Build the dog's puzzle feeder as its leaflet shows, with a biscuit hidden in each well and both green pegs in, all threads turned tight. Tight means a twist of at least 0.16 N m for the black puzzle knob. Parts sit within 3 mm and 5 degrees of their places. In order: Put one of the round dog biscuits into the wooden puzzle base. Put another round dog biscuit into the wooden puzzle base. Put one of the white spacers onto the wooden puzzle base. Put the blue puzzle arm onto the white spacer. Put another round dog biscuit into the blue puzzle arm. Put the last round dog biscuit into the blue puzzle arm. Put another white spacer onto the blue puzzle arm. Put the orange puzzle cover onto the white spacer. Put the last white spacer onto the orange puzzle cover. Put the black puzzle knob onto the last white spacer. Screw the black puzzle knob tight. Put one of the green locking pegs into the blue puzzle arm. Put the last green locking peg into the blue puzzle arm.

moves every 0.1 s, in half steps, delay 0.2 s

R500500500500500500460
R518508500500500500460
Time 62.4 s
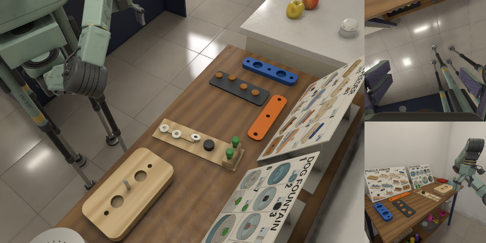C553 R435647458500600500420500440120e424628379

R546520501500498500460
R576534500500498500460
R596542500500498500460
R600544500500496500460e528528513
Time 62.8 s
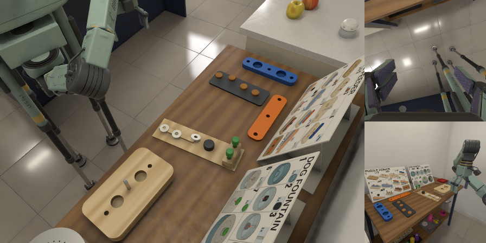C553 R442650459500600500420500439103e425629379

R602546500500496498460e514506512
R604546500500498498464e514504514
R606544500500498498500
R606544500500496496500
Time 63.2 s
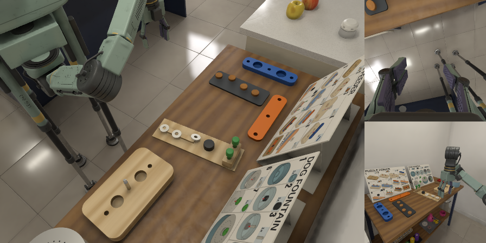C553 R463660458499600500422499438066e431634382

R604546500500496496500
R604546500
R606546500500498498500
R606546502500496498500
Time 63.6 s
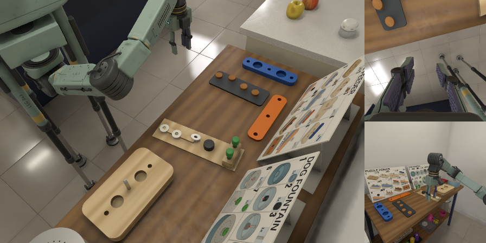C553 R486670458499600500423499436044e437639388

R606546502500496496500
R598552500500496496500
R588566500
R566574499
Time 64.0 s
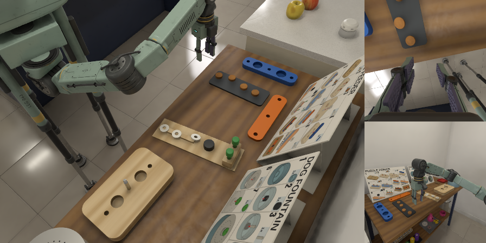C553 R508679458499600500425499434044e445644398

R538572501
R516550500
R506524502
hold
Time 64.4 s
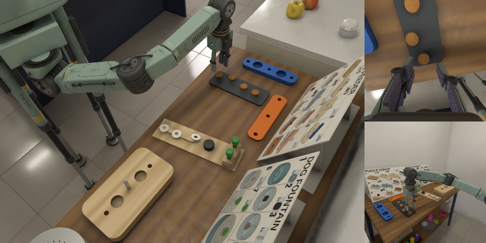C553 R520694458499600500425499434044e449652405

hold
R500502500
R500516500
R500534500
R500538500
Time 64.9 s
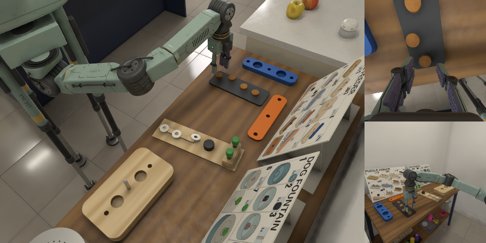C553 R520696458500600500425500434044e450653405

R500530500
R500516500
R500506500
hold
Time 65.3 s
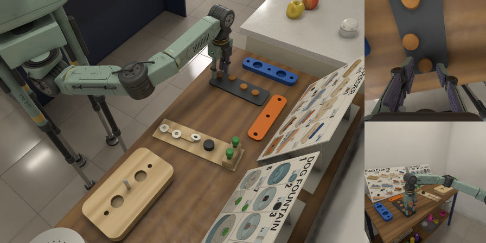C553 R520703458500600500425500434044e450657403

R500502500500498500480
hold
hold
hold
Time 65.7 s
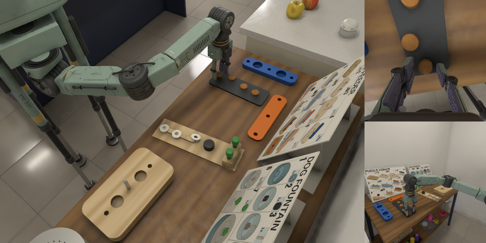C553 R520704458500600500425500433043e450657403

hold
hold
hold
hold
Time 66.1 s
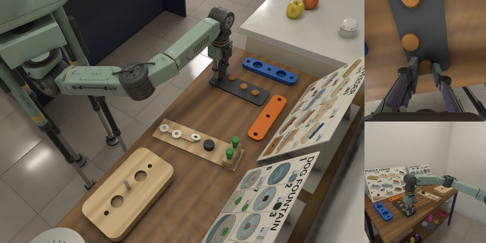C553 R520704458500600500426500433027e450657403

R498468498
R494438492500502500500
R481432470
R463448441500504500500
R452470417502506500500
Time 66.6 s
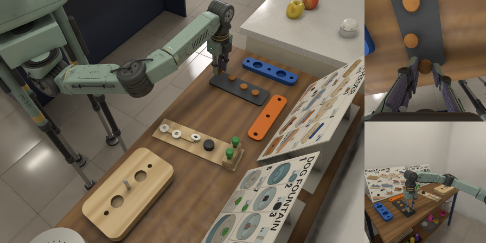C553 R519695457500600500425500434027e449654403

R444490407500506502500e448488405
R442502407500506502500e440482409
R442504407500506502500e436486415
R442502405500506502500
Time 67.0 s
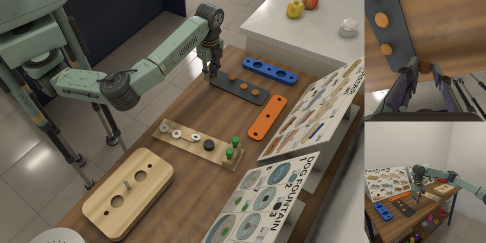C553 R508690440501600500423501436027e441650387

R440502401500506502500
R440502403500508502500
R440504403500508502500
R442504405500506502500
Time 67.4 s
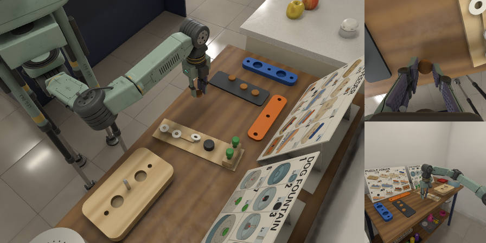C553 R496691420501600500420501440027e426648369

R444504407500506502500
R442502405500506502500e415492454
R442502405500506502500e409478462
R442502407500506502500e415486468
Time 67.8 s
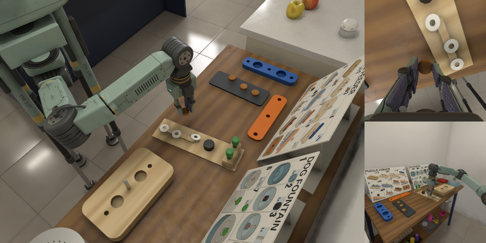C553 R483691400501600500417501444027e409650356

R442502403500506502500
R442502405500506500500
R442502405500506500500
R444502407500506502500
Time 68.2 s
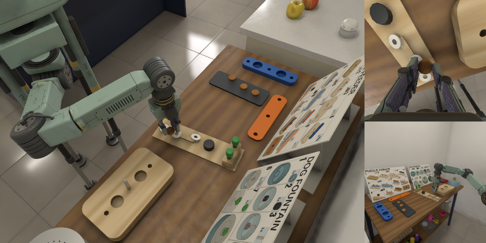C553 R471692379500600500415500448027e390648348

R444502407500506502500
R442502405498506500500e422482498
R444500409498506500500e428474504
R454498423498506500500
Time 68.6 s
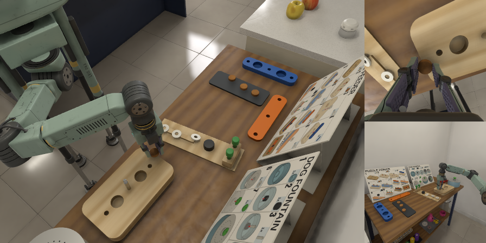C553 R458692359500600501413501452027e373651344

R465502443500504502500
R483502470500502502500
hold
R500500500
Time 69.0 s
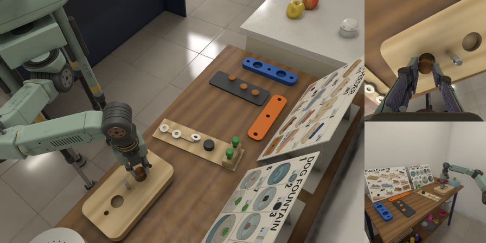C553 R449692344500600501411500455027e361648345

hold
R500502500
R500512502
R500524504
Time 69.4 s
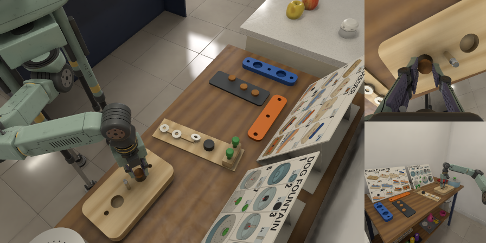C553 R449692344500600500411500455027e360649345

R500530502
R498526500
R498514500
R500506500500500500510
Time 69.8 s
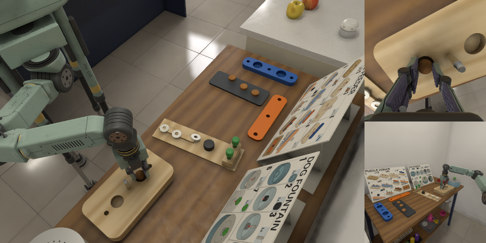C553 R449697344500600500411500455027e360651344

R502502500500500500505
hold
hold
hold
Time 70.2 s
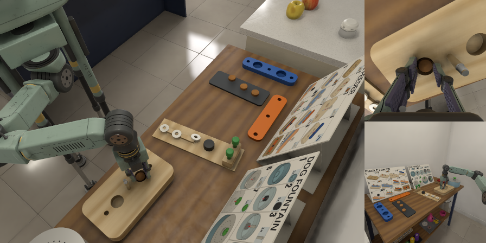C553 R449699344500600500411500455033e359652344

hold
R500472500
R502446504
R520436520
R539446539500500500512
R559470557
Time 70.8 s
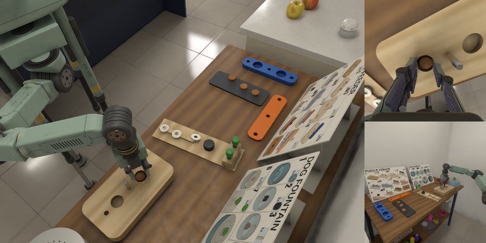C553 R449693344500600500411500455033e360649345

R569496566
R572510572
R572514572
R570512570
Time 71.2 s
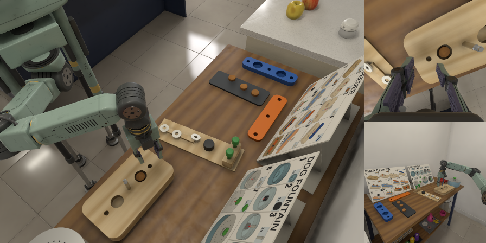C553 R460686355500600500411500455045e372644346

R572512572
R572512572
R572512572
R572512572
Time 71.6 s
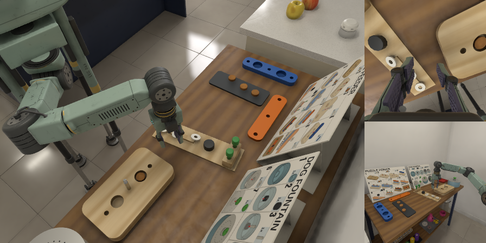C553 R476689370499600500411500455045e389643350

R570512570
R557510555
R543506543
R525504525
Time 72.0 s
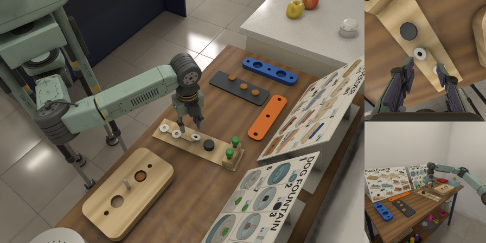C553 R491691385499600500411499455045e407644357

hold
hold
hold
B501500501
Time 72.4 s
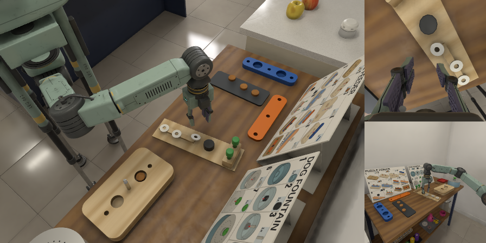C553 R497692391500600500411500455045e413644361

B505504510
B512511525
B520518542
R504502502498500500500 B527525556
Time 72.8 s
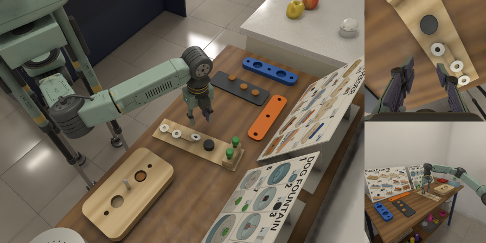C553 R498692392500600500411500454045e415644361

B530528563
B530528563
B527524557
B521519544
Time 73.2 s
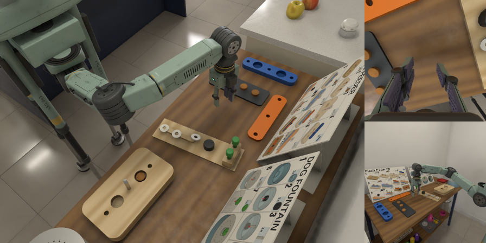C553 R523692416500600500419500441045e445644372

B513511527
hold
hold
hold
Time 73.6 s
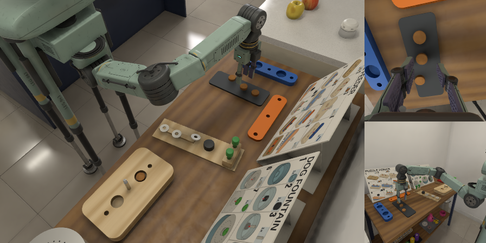C553 R542692440500600499428500431045e471644386

hold
hold
hold
R504514502
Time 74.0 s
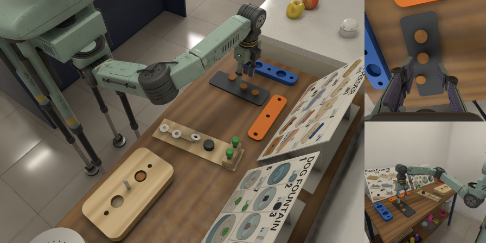C553 R542692440500600500428500431045e470644386

R510528504
R508524504
hold
hold
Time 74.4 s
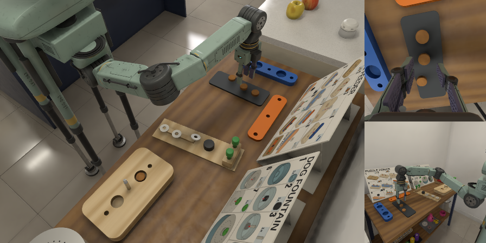C553 R543695441500600500428500431045e471645386

hold
hold
R500518500
R500534500
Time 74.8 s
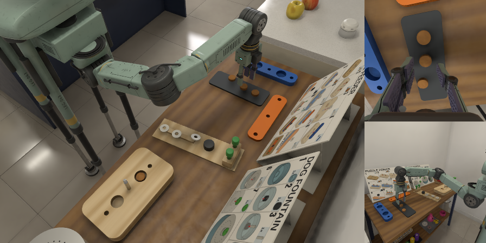C553 R543696441500600500428500431045e471646387

R500538498502500502500
R500530500
R500518500500500500500
R500508500
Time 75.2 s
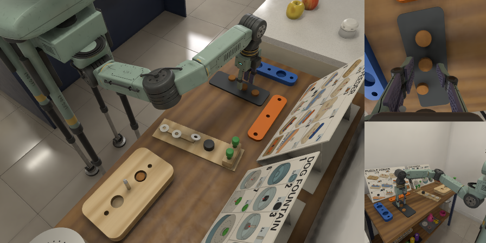C553 R543702441500600501428500431045e472649386

hold
hold
R500500500500500500480
hold
hold
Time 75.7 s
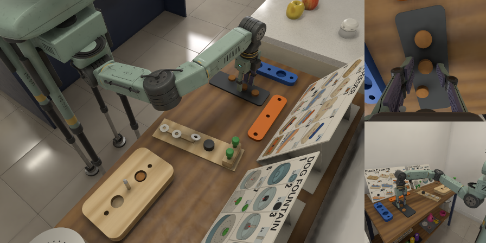C553 R543704441500600500428500431045e472650385

hold
hold
hold
hold
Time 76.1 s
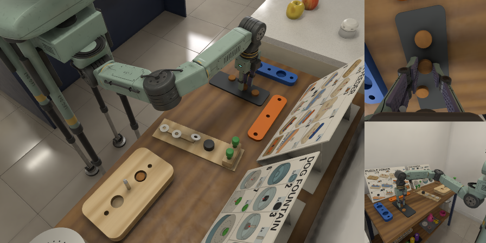C553 R543704441500600500428500431028e472650385

R500500500500500500496
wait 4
R498470498
R494438494
R477426475
R455436453
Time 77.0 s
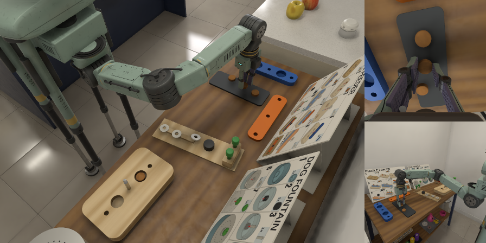C553 R543700440500600500428500431027e472649386

R437458433500502500500
R428478422
R426486420500502502500
R424486418
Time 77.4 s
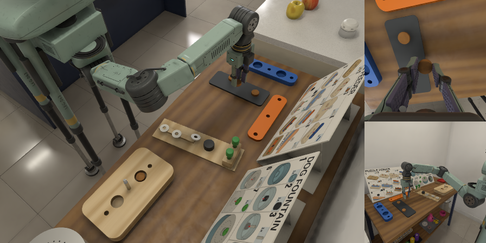C553 R533688430501600500427501432027e462642378

R424486416500502502500
R424488416
R424488420500502502500
R426488420
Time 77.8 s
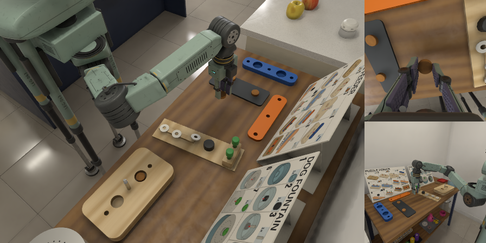C553 R516685412501600500426501432027e444642365

R426488418500502502500
R426488418
R426488420500502502500
R424486418e400488494
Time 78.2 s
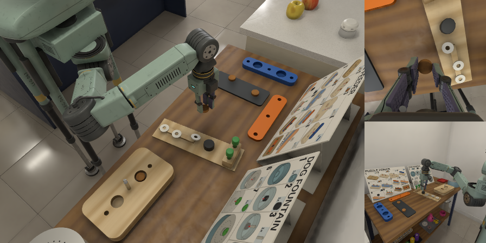C553 R500682395501600500425501433027e424644357

R424486418500502502500e396478504
R426488420500502502500e406492504
R424488418500502502500e412502506
R426486418e412488516
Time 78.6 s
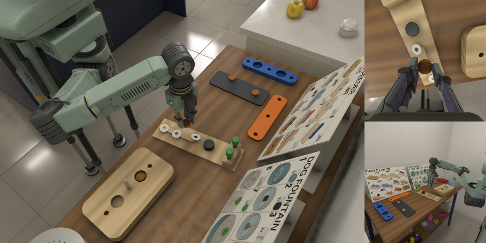C553 R484679378501600500425501434027e403643355

R424486418e415486522
R424486418498502500500
R424488418500504500500e429496522
R426486418e437482529
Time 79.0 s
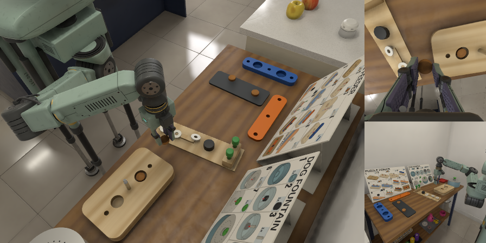C553 R468676361500600500424500435027e384642358

R426486420e447490525
R426486420498502502500
R426488418
R426490420498502500500
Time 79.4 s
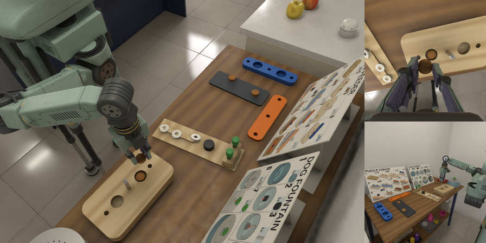C553 R452674344501600501423501436027e369641363

R430504424e468498519
R438522431498502502500e470492521
R461560457e474510511
R486590486e476538499
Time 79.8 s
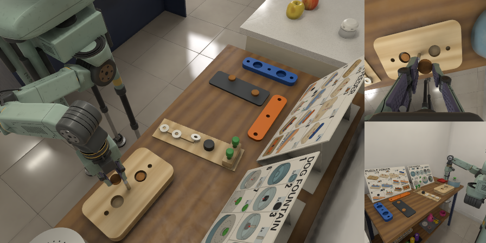C553 R436673327500600501422501437027e362643367

R498592498e480546496
R502568500e488534496
R502536502e492516500
hold
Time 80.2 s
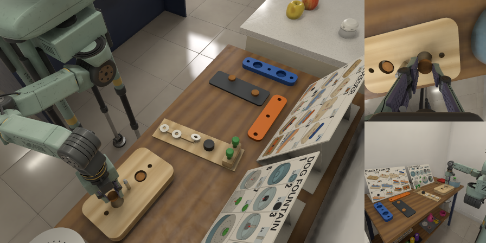C553 R433690324499600500422500438027e357649368

R500500500
hold
hold
hold
